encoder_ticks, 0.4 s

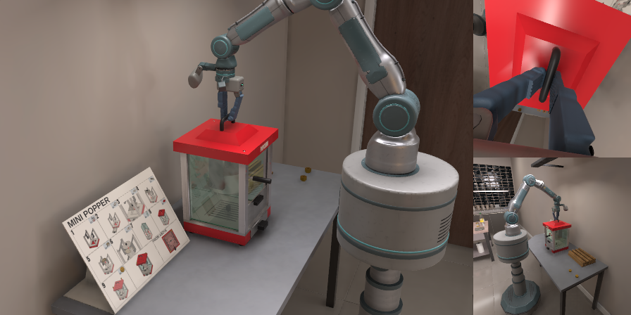R joints -16 28 97 0 55 92, 570 157 423, 0 0 -100, 97 25 0, 13. Torso joints 310. Base. Camera -487 1380 959, 59 -71 -39, -77 -64 0
1864,2369,3147,2049,2673,3090,13,310,0,0,2048

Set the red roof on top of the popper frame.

1864,2374,3149,2049,2667,3089,0,310,0,0,2048
